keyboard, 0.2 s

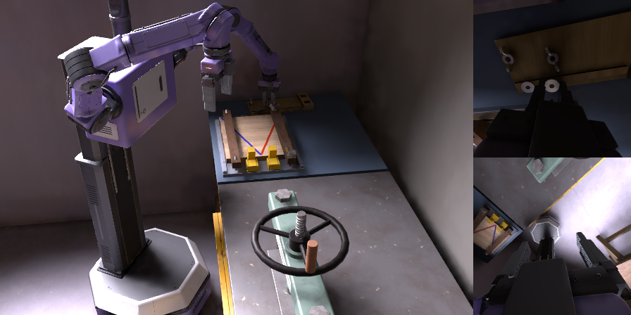R -58 648 1218, 0 100 0, -40 0 -92, 94. L 133 1150 2107, 0 100 0, 98 0 -19, 28. Base. Camera 1197, -1 57 82, 100 1 0

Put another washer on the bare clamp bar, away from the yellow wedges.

L> a20 r24 s15 x28
